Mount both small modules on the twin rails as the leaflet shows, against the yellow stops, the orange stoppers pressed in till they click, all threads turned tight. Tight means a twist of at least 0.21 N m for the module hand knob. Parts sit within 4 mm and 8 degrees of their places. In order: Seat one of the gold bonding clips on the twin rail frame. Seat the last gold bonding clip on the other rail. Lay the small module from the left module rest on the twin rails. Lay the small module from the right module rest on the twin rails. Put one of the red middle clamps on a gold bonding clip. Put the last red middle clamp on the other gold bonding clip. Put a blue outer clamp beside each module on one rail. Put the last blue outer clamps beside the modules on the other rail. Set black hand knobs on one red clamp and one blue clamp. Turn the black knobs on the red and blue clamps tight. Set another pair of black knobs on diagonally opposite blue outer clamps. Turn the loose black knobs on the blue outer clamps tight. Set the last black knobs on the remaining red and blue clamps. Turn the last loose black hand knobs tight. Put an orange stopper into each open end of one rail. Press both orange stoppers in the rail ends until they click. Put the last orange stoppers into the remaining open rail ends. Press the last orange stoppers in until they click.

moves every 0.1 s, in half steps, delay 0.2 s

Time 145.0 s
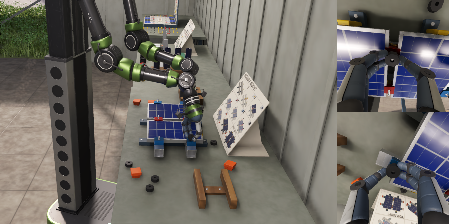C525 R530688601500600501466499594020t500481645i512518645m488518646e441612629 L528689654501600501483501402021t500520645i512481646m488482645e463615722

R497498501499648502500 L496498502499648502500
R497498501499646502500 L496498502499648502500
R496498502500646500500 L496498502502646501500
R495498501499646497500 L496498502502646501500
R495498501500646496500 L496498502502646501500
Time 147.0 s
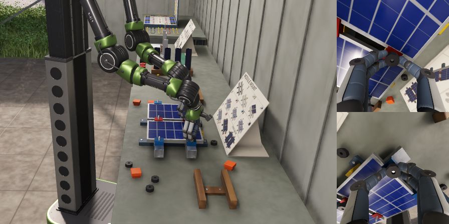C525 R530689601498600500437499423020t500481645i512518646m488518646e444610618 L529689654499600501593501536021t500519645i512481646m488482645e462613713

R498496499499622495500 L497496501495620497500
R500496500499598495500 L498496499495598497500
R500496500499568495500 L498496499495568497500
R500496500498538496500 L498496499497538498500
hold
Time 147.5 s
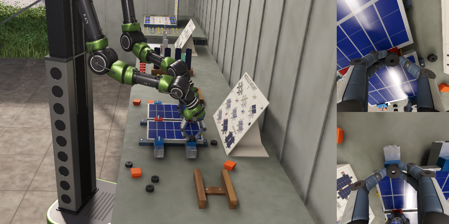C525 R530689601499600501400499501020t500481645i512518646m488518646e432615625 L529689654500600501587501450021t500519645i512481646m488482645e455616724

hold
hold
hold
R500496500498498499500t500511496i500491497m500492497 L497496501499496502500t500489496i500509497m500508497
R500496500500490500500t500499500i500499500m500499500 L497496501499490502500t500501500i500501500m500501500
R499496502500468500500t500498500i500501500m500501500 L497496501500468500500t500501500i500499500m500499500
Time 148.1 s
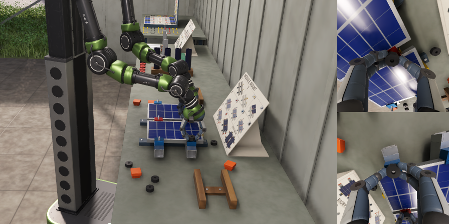C525 R530689601500600500401500512020t500481645i512518646m488518646e431615626 L529689654500600500581500441021t500519645i512481646m488482645e455617725

R497496501500442500500t500497500i500502500m500502500 L497498501500442500500t500502500i500497500m500497500
R497498501500410500500t500497500i500503500m500503500 L499498502500412500500t500503500i500496500m500496500
R499498502500388500500t500497500i500503500m500504500 L498500503500388500500
R499500502500372500500 L500500504501372498500i500499500
R499498502501362498500 L501498503501362498500
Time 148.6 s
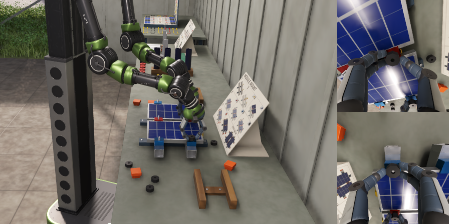C525 R530688601499600500401499484027t500477645i512521646m488521646e433615625 L528689654499600500594501466028t500524645i512478646m488479646e455616723

R499498502501358498500t500499500i500501500 L500496500501358498500t500501500i500499500m500499500
R499496502503356499500i500501500m500501500 L499496502501356498500m500498500
R498496503502356501500t500499500i500502500m500501500 L497498501500356500500t500502500
R498496503502356501500 L498498503502356501500i500499500
R496496502500356500500t500499500m500501500 L498498503502356501500
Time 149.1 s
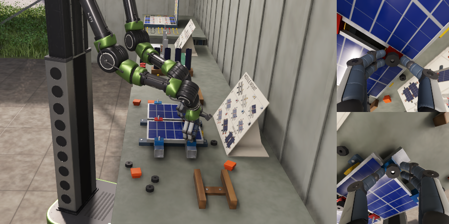C525 R530689601500600499469499405032t500474645i512524646m488524646e450607616 L528689655500600499574501567032t500525645i512476646m488476646e465611708

R495496504498356499500 L496496502502356501500m500499500
R493496503497356498500 L495496504502356501500
R493496503497358498500 L495496504501356503500
R495496501496358500500 L497496505501358503500
R496496502496356500500 L496496502499358502500
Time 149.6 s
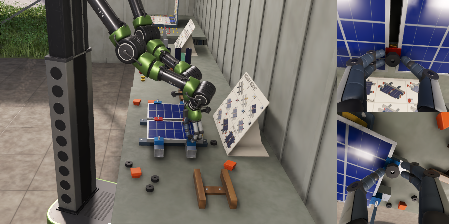C525 R530689601503600499567497426035t500473645i512525646m488525646e466596614 L528689654501600500478501598035t500527645i512475646m488475646e479601698

R496496502496356502500 L497496501500356500500
R496496502497356505500 L496498502500356500500
R497496501496356507500 L496498502499356502500
R497496501496356507500 L497498501499356502500
R497496501497356505500 L497498501499356502500
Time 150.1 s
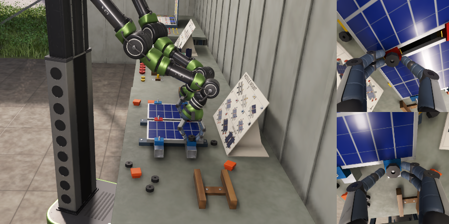C525 R530689601503600500599497510035t500473645i512525646m488525646e469595620 L528689654501600500408501540035t500527645i512475646m488475646e483601701

R497496501498358503500 L497498501499356502500
R497498501499358502500 L497498501499356502500
R497498501498358499500 L497498501497356501500
R497498501498356499500 L498498499498358499500
R498498499498358499500 L499498502498358499500
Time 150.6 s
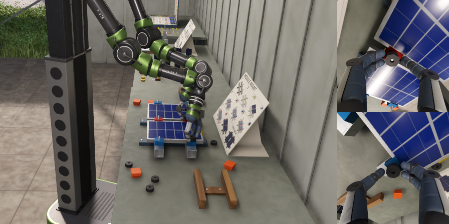C525 R530688601500600501541499591035t500473645i512525646m488525646e455605627 L528689654500600501420501440035t500527645i512475646m488475646e475609714

R498498499498376499500 L498498499498378499500
R501498498498404499500 L500498500498404499500
R500498500499440497500 L498498499498440499500
R500498500499470497500
hold
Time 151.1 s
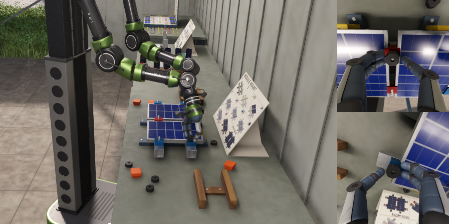C525 R530688601499600500449500586035t500473645i512525646m488525646e438613629 L528689654500600500502500400035t500527645i512475646m488475646e461615723

L499500502
hold
hold
R497498501500502500500t500505500i500494500m500496500 Lt500495500i500504500m500505500
R497500501500504500500i500491500 L499498502500504500500m500509500
R498500499500510500500i500496500 L499498502500508500500
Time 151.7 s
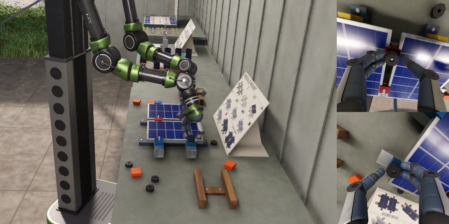C525 R530688601500600500438500579035t500473645i512525646m488525646e436614629 L528689654500600500515500401035t500527645i512475646m488475646e459616724

R500500500500516500500t500505500m500496500 L499498502500518500500t500495500i500504500m500504500
R500498500500538500500t500504500i500502500m500496500 L497498501500538500500t500495500i500499500m500498500
R497498501500562500500t500502500i500499500m500501500 L497498501500562500500t500497499i500502500m500502500
R497500501502594501500t500507497i500492498m500494498 L497500501500594500500t500489495i500508497m500509497
R497500501500620500500t500514494i500486496m500489496 L496500502500618500500t500488495i500511497m500512497
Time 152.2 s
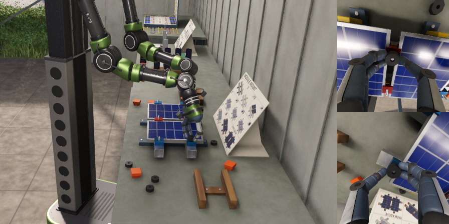C525 R530688601500600500446500584025t500479646i512522647m488521647e437614629 L528689654500600500505500400024t500521646i512478646m488481646e460616724

R496498502500634500500t500515493i500486495m500488496 L497498501500634500500t500486495i500511497m500512496
R496498502499640502500t500515494i500485495m500488496 L498498503500640500500t500486495i500511497m500512496
R496496502499642502500t500518493i500484495m500488496 L499498502499642502500
R496496502500644500500t500520492i500483494m500486495 L499498502499644502500t500484494i500512496m500514495
R496496502499644497500t500521491i500482494 L499496502501644503500t500482492i500514495m500516494
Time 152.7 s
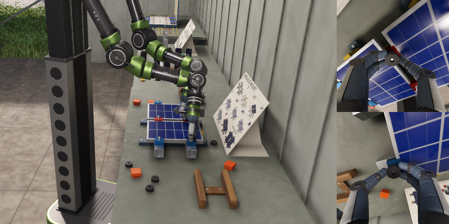C525 R530689601501600501525499597022t500481644i512520646m488519646e452607628 L528689654501600501430501428021t500519645i512480646m488482646e472611716

R496496502500642496500m500486495 L497496501502642501500t500479491i500516494m500517493
R496496502502642497500 L497496501502642501500
R496496502505642496500 L497496501500642500500t500480491
R498496503505644496500 L499496502500644500500
R499496502505644499500 L499496502501644498500
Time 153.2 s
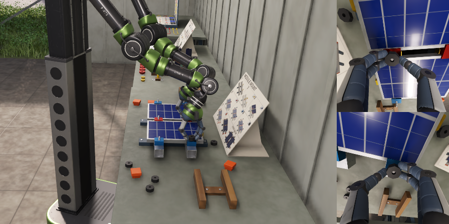C525 R530689601503600499596498527021t500481644i512520646m488519646e467596622 L528689655500600500403500524020t500519644i512481646m488482646e483602703

R501496503506644501500 L497496501501644498500
R501496503506644501500 L497496501502644497500
R502496501506644501500 L497496501501644498500
R502496501504644500500 L497496501502644497500
R500496500503644499500 L497496501502644497500
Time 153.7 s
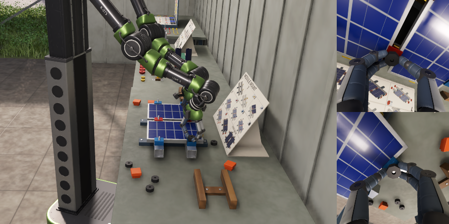C525 R530689602501600498565498424021t500481644i512520646m488519646e464597614 L528689655499600499481501598020t500519644i512481646m488482646e476603699

R500496500501644498500 L497496501502644497500
R500496500501644498500 L497496501501644498500
R500496500502644497500 L497496501499644497500
R500496500500644496500 L497496501499646497500
R498494499500644496500 L497496501498644496500
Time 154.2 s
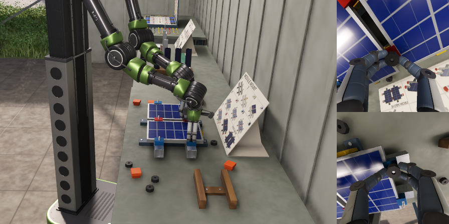C525 R530689602499600499477499403021t500481644i512519646m488518646e450607616 L529689654498600500568501574020t500519644i512481646m488482646e466610708

R498494499500638496500 L497496501498638496500
R498494499500632496500 L497496501498632496500
R498494499498614496500 L497494501498614496500
R498494499498592496500 L499494502496594495500
R500494500498562496500 L499494502496562495500
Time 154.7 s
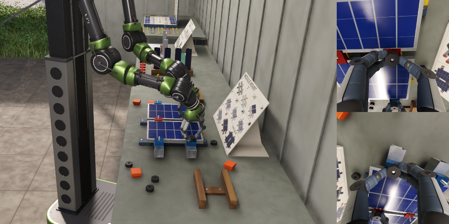C525 R530689601498600501405498468021t500480644i512519646m488518646e434614624 L529689654498600501598502481020t500519644i512481646m488483646e456616721

hold
hold
hold
Rt500520491i500482493
Rt500514495i500487495m500492497
